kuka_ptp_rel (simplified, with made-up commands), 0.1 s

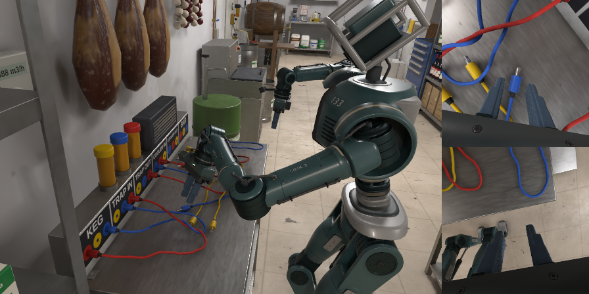R joints 75 102 -74 138 89 -82 36, 290 -376 140, 14 1 -99, 0 -100 -1, 32. L joints 64 22 -73 92 42 -103 99, 530 120 54, 32 27 -91, 63 -77 0, 32. Torso joints 439. Base. Camera 273 1003 647, 16 -90 -42, -98 -19 3

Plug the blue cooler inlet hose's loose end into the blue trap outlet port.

L: PTP_REL {A1 -0.72, A2 -0.03, A3 -0.30, A4 -0.70, A5 -0.50, A6 1.26, A7 -0.48}
